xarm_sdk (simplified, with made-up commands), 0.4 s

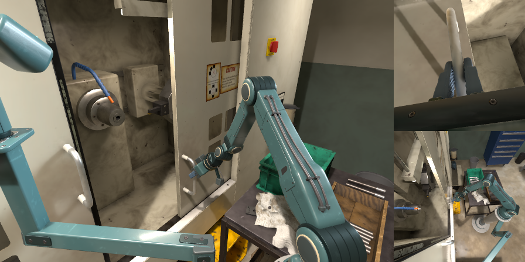R 543 218 834, 46 49 -74, -74 67 -1, 16. Camera -261 253 1418, 90 -6 -42, -6 -100 0
arm.set_servo_cartesian([543.2, 218.3, 833.8, -179.5, 42.4, -132.1])
arm.set_gripper_position(125)

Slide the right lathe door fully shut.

arm.set_servo_cartesian([461.0, 301.6, 832.8, -180.1, 42.1, -129.7])
arm.set_gripper_position(95)
